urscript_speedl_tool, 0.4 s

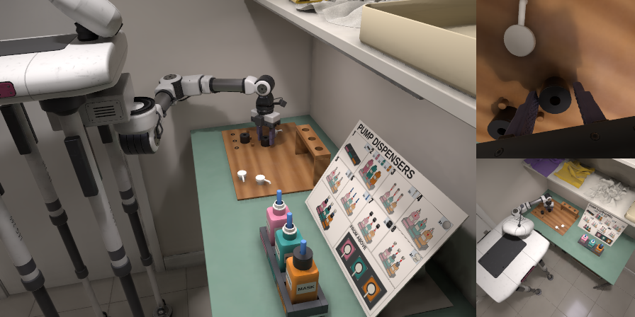R 68 671 1250, 0 100 0, 71 0 -70, 50. Base. Camera 703, -3 52 86, 100 6 0

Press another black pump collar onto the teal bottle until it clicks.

speedl(in_tool([-0.002, 0.002, -0.013, 0.00, 0.00, 0.00]), a=5)
rq_move(187)
set_base([0.000, 0.000, 0.000])
